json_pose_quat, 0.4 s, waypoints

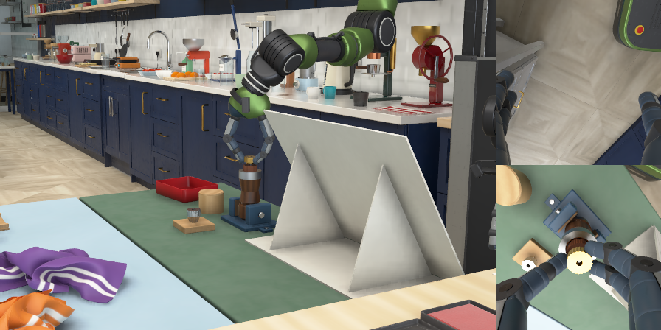R 589 -314 951, -2 1 -100, -45 89 1, 17, tips 0 -18 145, 12 15 146, -12 16 146. L 477 221 849, 0 0 -100, -100 0 0, 126, tips 0 75 145, 12 -74 147, -12 -74 147. Base. Camera 1747 592 1204, -77 -61 -18, -62 79 0
{"right": {"position": [0.589, -0.314, 0.951], "rotation": [0.007, 0.234, -0.972, -0.006], "gripper": 0.017, "thumb": [0.000, -0.018, 0.145], "index": [0.012, 0.015, 0.146], "middle": [-0.012, 0.016, 0.146]}, "left": {"position": [0.477, 0.221, 0.849], "rotation": [0.001, 0.707, -0.707, -0.001], "gripper": 0.126, "thumb": [0.000, 0.075, 0.145], "index": [0.012, -0.074, 0.147], "middle": [-0.012, -0.074, 0.147]}, "base": [0.000, 0.000, 0.000]}

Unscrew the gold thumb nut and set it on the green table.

{"right": {"position": [0.590, -0.313, 0.952], "rotation": [-0.001, 0.586, -0.810, 0.000], "gripper": 0.002, "thumb": [0.000, -0.002, 0.138], "index": [0.012, 0.005, 0.142], "middle": [-0.012, 0.007, 0.142]}, "left": {"rotation": [0.000, 0.707, -0.707, 0.000]}}
